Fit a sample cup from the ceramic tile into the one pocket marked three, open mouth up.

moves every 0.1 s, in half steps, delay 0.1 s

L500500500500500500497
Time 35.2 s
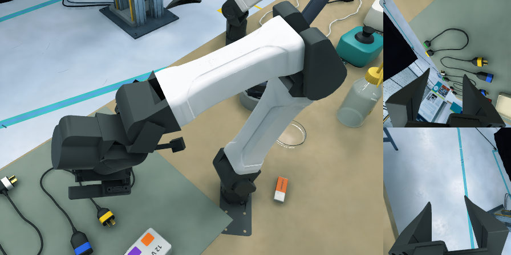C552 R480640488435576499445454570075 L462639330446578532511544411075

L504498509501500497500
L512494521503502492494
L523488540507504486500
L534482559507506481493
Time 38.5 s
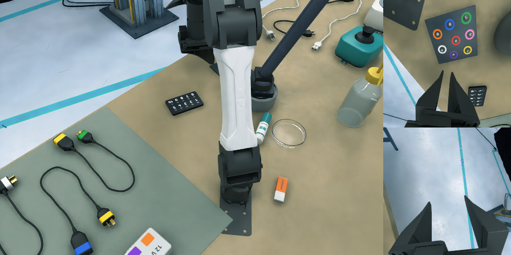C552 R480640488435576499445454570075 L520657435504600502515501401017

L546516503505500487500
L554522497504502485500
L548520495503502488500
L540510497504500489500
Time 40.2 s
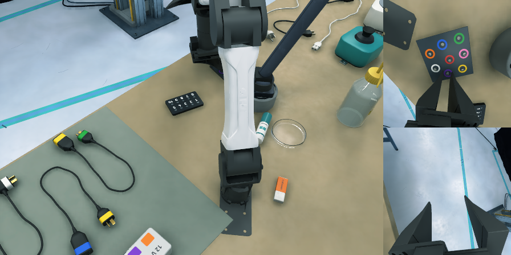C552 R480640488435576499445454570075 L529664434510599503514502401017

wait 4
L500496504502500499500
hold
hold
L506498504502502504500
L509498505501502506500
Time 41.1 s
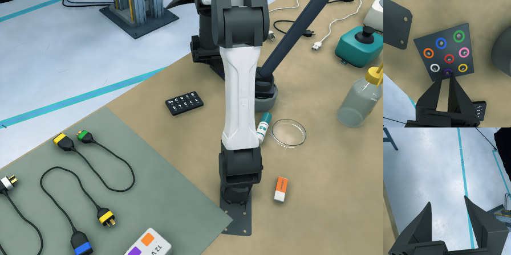C552 R480640488435576499445454570075 L528664434505600502512502401017

L508500503
L506498504
hold
hold
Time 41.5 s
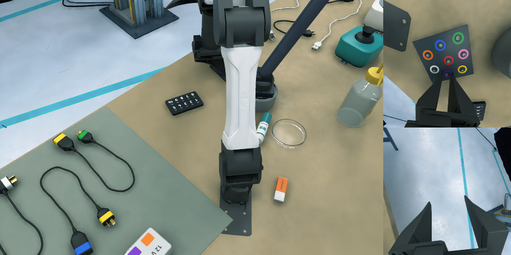C552 R480640488435576499445454570075 L529664434503600502511502401017

hold
L500496504
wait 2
L500496504503500501497
L500496504503500501496
L500496504503500501497
hold
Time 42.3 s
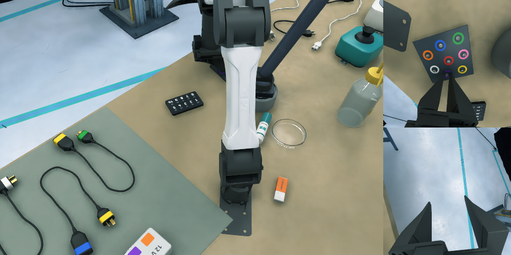C552 R480640488435576499445454570075 L529664434503600502511502401013

L501498502500500500497
hold
L502496504503500501497
L500496504503500501500
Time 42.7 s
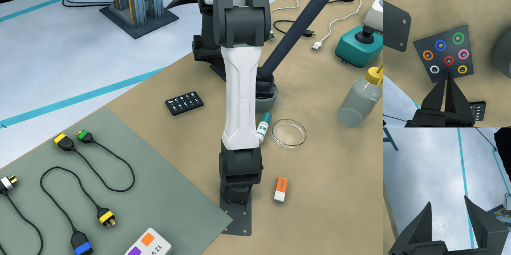C552 R480640488435576499445454570075 L529664434503600502511501401006

hold
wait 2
L501496502500500500508
hold
hold
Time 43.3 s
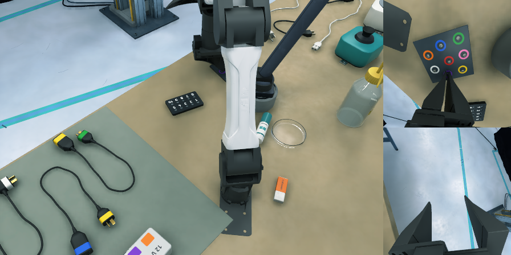C552 R480640488435576499445454570075 L529664434503600502511502401005

L500496504503500501500
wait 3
L501486506504500500500
L499476507507498501500
L492462497504492500500
L482448484503486501500
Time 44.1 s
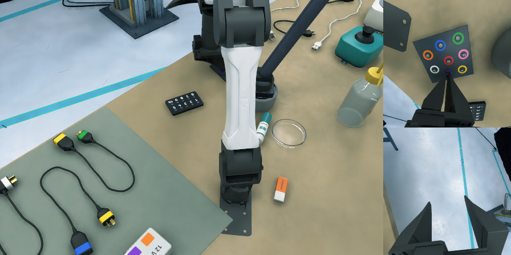C552 R480640488435576499445454570075 L529664434503600502512502401005

L464440455502482499500
L442440432502480499500
L429454414502478499500
L427468408502478499500
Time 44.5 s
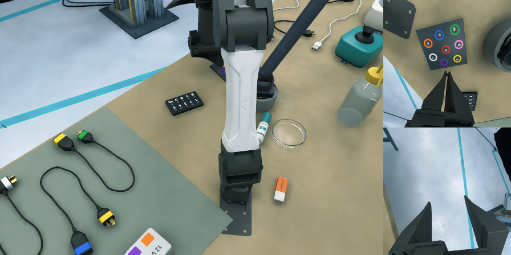C552 R480640488435576499445454570075 L524656429503600504520503402005

L426482402500480500500
L425490398500482500500
L425498398502482499500
L428506401501480497500
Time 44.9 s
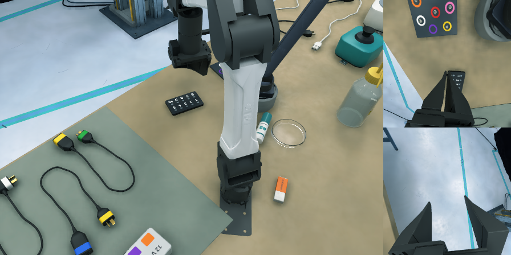C552 R480640488435576499445454570075 L511652413502600504532503405005

L438514412501478497500
L451522428500478500500
L471526452500480500500
L488524475500484500500
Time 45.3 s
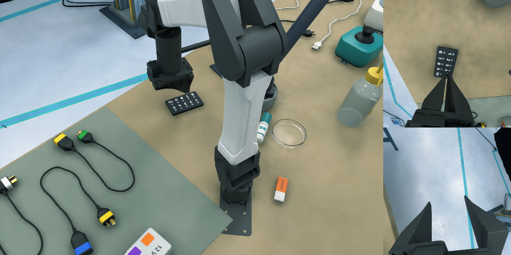C552 R480640488435576499445454570075 L500655398502600503544502410005

L498516490
hold
L499500498503496501500
L499498498
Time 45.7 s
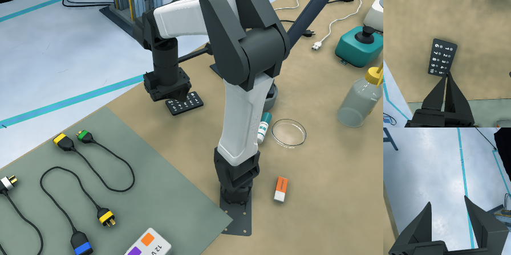C552 R480640488435576499445454570075 L499658394503600503549501413005

hold
L500502500
L504518505501498502500
L509534509499500503500
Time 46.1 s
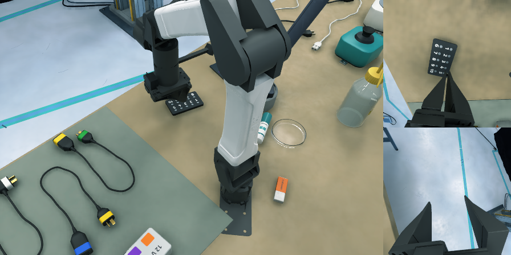C552 R480640488435576499445454570075 L499658394502600503549502413005

L509538511
L511534510
L509524505
hold
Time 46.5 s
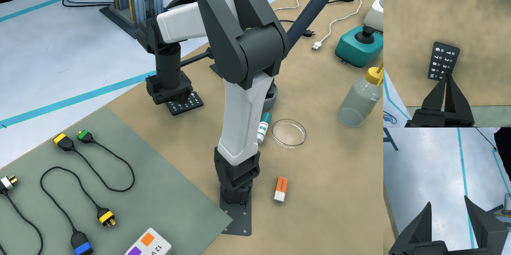C552 R480640488435576499445454570075 L500663396501600504549503413005

hold
hold
L500504500500500500500
L499500503
L499500503501500502500
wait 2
L507506501499506498500
L512510501497510497500
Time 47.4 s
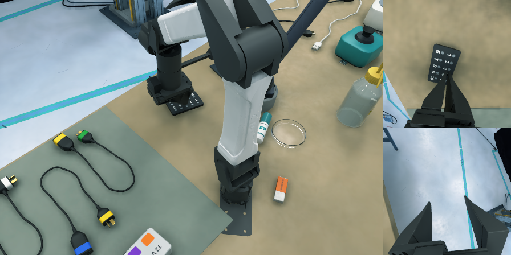C552 R480640488435576499445454570075 L500663397501600504549503413005

L514512502497510497500
L512512501497508497500
hold
hold
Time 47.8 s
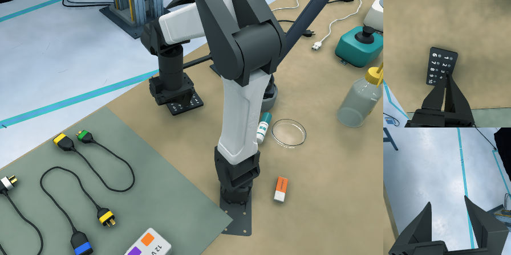C552 R480640488435576499445454570075 L502665397502600502545501411005

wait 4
L503504503497500499500
L504506505
L506508504497498499500
L504508505
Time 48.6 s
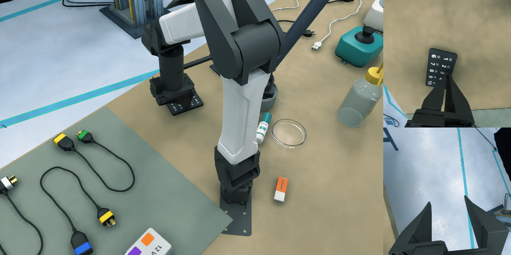C552 R480640488435576499445454570075 L502665397503600502546500411005

hold
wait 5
L499502503500500500500
L497498503503500501512
L497496503
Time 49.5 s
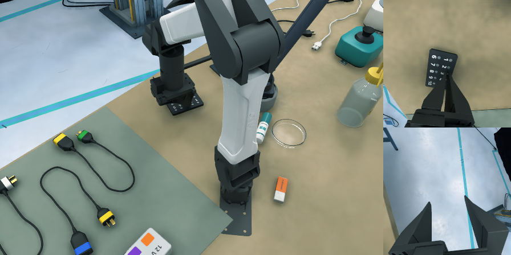C552 R480640488435576499445454570075 L502665397503600502546500411005

hold
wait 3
L496488506505500502500
L494478507507500506514
L493462508
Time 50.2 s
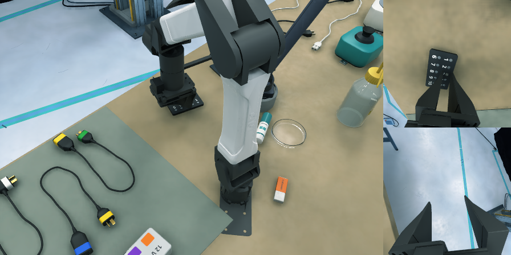C552 R480640488435576499445454570075 L502665397502600502546501411017

L486448504506500504535
L479430497
L468416488503500503540
L461410483504500500540
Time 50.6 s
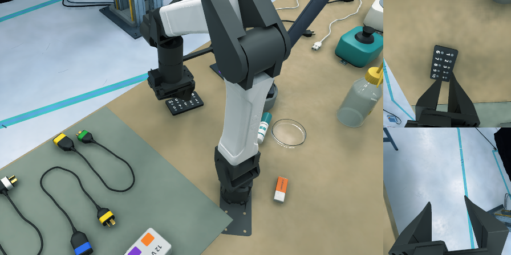C552 R480640488435576499445454570075 L500657397501600504546503411024

L460414481504500500540
L464432479502500499500
L468452479497500499500
L478470486
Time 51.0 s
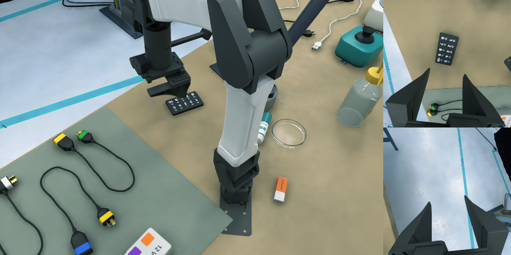C552 R480640488435576499445454570075 L494645393501600504546503411075

hold
hold
hold
hold
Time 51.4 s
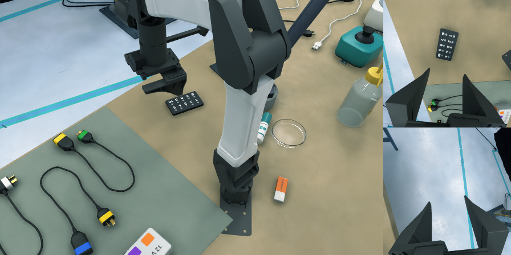C552 R480640488435576499445454570075 L492642392501600504546503411075

hold
hold
hold
hold
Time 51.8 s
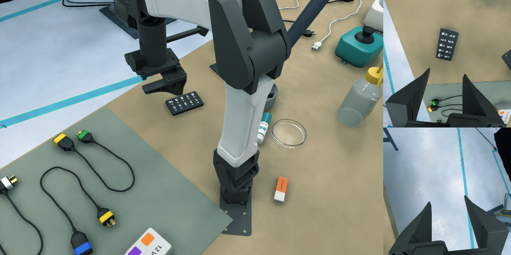C552 R480640488435576499445454570075 L492642392501600504546503411075

hold
hold
hold
hold
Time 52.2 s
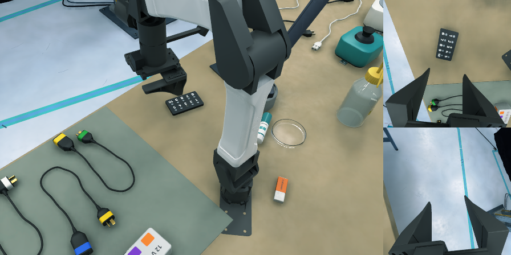C552 R480640488435576499445454570075 L492642392501600504546503411075

done
